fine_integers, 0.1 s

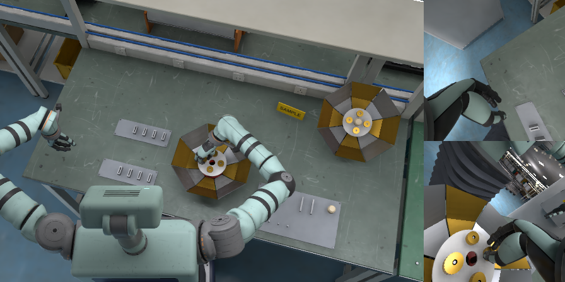R 408 -175 124, -1 2 -100, -45 89 2, 11, tips 13 28 105, 20 51 105, 5 51 105. L 429 320 217, -1 -59 -80, 15 -80 59, 16, tips 13 -25 105, 20 -54 105, 6 -54 106. Base. Camera -234 -222 1718, 41 1 -91, 0 -100 -1
40816,-17451,12373,7330,-30494,-337,1089,1277,2754,10466,1995,5115,10513,508,5092,10525,42891,32000,21714,25006,1853,-768,1646,1257,-2491,10470,2028,-5386,10537,557,-5407,10571,0,0,0

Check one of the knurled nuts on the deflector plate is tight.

41452,-16945,12422,13353,-28293,-185,1054,1292,2761,10410,1994,5110,10514,508,5085,10528,42893,32029,21687,24998,1850,-773,1675,1266,-2466,10474,2024,-5309,10541,555,-5368,10572,3,5,0
